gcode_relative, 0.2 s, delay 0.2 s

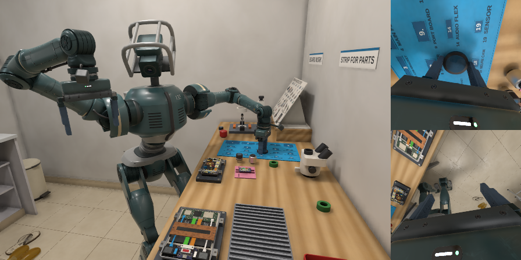R 337 -343 332, 0 0 -100, 0 -100 0, 110. L 266 477 16, 0 0 -100, 34 -94 0, 56. Base. Camera 977 -461 484, -78 55 -29, 59 81 -5

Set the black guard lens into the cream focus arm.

T2 G91 G1 X-3.7 Y4.9 Z17.8 A0.0 B0.0 C0.0 S46.4
